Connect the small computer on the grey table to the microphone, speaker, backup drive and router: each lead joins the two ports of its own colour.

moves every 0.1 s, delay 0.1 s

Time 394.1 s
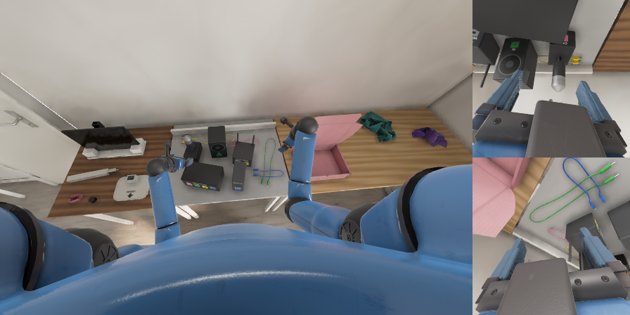C562 R569675369496595531438522424094e561649277 L432684350508579561402495518094e450653238

hold
L499502500500503502500
L497506499501508505460
L494511499502515509460
L492517499502523514460
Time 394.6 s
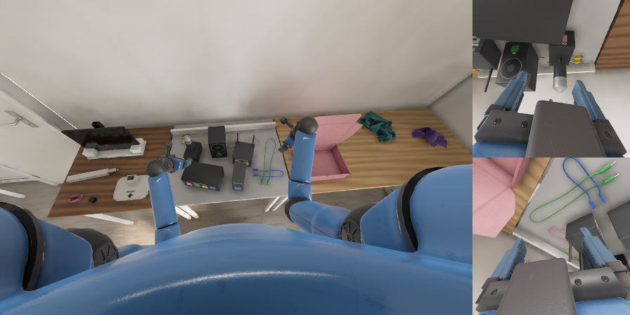C562 R569675369496595531438522424094e561649277 L430687349509579561406487531065e450653238

L490520499503527516460
L490521498504528517460
L490521498505528517460
L490520498505528517462
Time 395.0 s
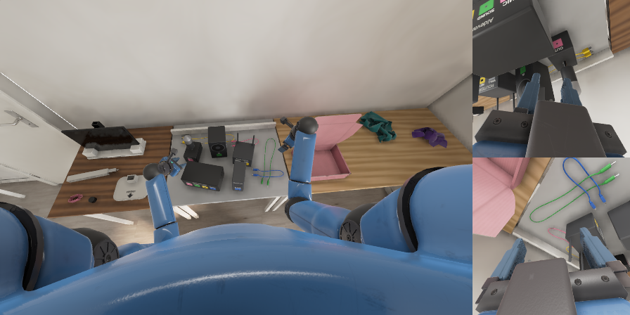C562 R569675369496595531438522424094e561649277 L427696349514578560428466561031e450653240

L489520498505529517500
L490521498506529517500
L490521499507528517500
L489520499507528517500
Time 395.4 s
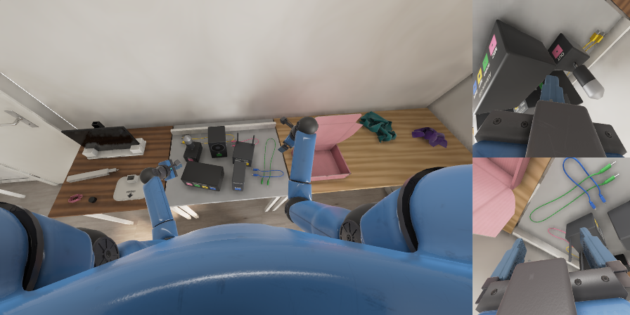C562 R569675369496595531438522424094e561649277 L422705348520578560471447580000e448653242

L489519499507528517500
L490519498508527516500
L493517498507523514500
L495512498505517510500
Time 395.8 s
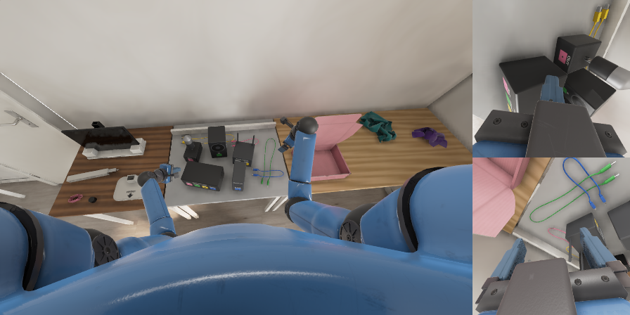C562 R569675369496595531438522424094e561649277 L418714347526577559519436575000e445653246

L498507498503510506500
hold
hold
L500500500
